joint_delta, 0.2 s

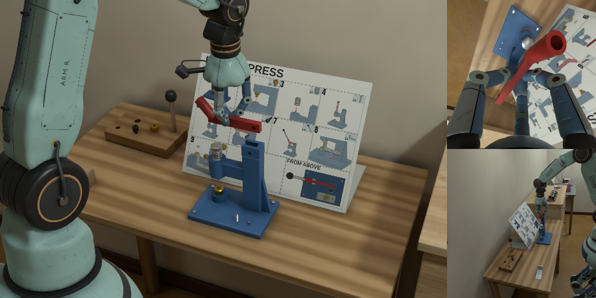R joints 27 11 110 4 51 -22, 378 -195 1032, 0 -1 -100, 99 -12 0, 5, tips 0 -17 146, 6 5 143, -5 5 145. Torso joints 279. Base. Camera -676 -530 1748, 77 26 -59, 29 -96 -4

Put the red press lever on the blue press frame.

R486513522505463517503t501522488i482488485m516481485 B500500500
